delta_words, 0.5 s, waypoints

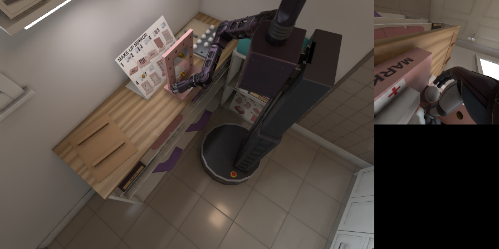R -100 943 709, -64 49 60, -64 10 -76, 48, tips 12 9 105, 20 69 105, 5 69 106, -8 34 51, -18 34 46. Base. Camera 1817, -3 90 43, 100 4 0

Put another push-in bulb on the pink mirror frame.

R right 31 up 23 near 28 tipaway 0 close 1t500501500i500500500m500500500r500500504l500500502 B500500500
